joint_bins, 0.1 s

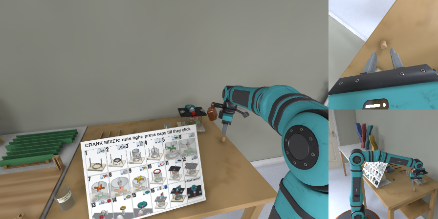R joints 4 1 106 0 72 -73, 656 -45 886, 0 0 -100, -93 36 0, 38. Base. Camera -66 252 1393, 88 6 -47, 7 -100 -1

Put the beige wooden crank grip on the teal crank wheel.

128 128 128 128 128 128 88 128 128 128
